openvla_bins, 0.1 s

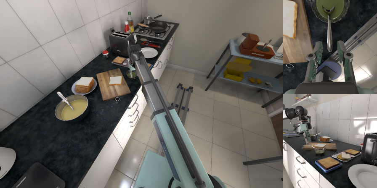R -59 -156 848, -7 46 89, 94 -27 22, 34. Base. Camera 669, 0 -62 -78

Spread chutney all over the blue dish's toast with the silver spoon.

128 132 133 128 128 128 89 128 128 128
